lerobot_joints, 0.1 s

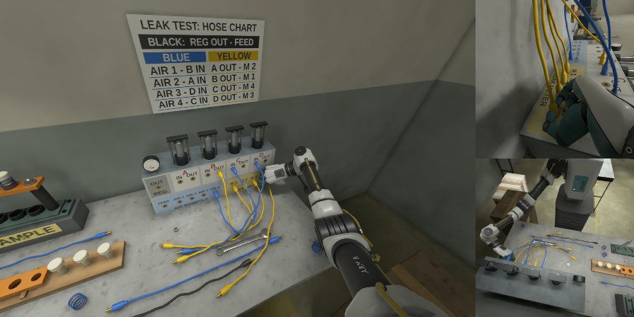R joints 44 34 56 81 -82 -130, 624 -391 889, 72 13 -68, -13 99 5, 3, tips 23 34 106, 18 59 108, 6 45 63, -10 44 56, -22 42 51. Torso joints 337. Base. Head -22 33. Camera 95 -38 1455, 75 -31 -58, -37 -93 1
{"j1.pos": 44.3, "j2.pos": 34.5, "j3.pos": 55.8, "j4.pos": 81.4, "j5.pos": -82.1, "j6.pos": -130.0, "grip.pos": 4, "thumb_x.pos": 23.2, "thumb_y.pos": 33.7, "thumb_z.pos": 106.3, "index_x.pos": 18.1, "index_y.pos": 59.1, "index_z.pos": 108.2, "middle_x.pos": 6.4, "middle_y.pos": 45.3, "middle_z.pos": 62.6, "ring_x.pos": -10.4, "ring_y.pos": 43.7, "ring_z.pos": 55.7, "little_x.pos": -21.9, "little_y.pos": 42.2, "little_z.pos": 50.8, "t1.pos": 337.3, "forward.pos": 0.0, "left.pos": 0.0, "turn_left.pos": 0.0, "pan.pos": -22.0, "tilt.pos": 33.1}

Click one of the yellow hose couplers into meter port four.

{"j1.pos": 42.6, "j2.pos": 35.1, "j3.pos": 58.0, "j4.pos": 82.3, "j5.pos": -81.9, "j6.pos": -128.9, "grip.pos": 0, "thumb_x.pos": 21.4, "thumb_y.pos": 58.1, "thumb_z.pos": 88.6, "index_x.pos": 24.5, "index_y.pos": 34.1, "index_z.pos": 89.1, "middle_x.pos": 6.4, "middle_y.pos": 45.2, "middle_z.pos": 62.7, "ring_x.pos": -10.6, "ring_y.pos": 43.7, "ring_z.pos": 55.7, "little_x.pos": -21.6, "little_y.pos": 41.8, "little_z.pos": 50.4, "t1.pos": 337.2, "forward.pos": 0.0, "left.pos": 0.0, "turn_left.pos": 0.0, "pan.pos": -22.1, "tilt.pos": 33.2}
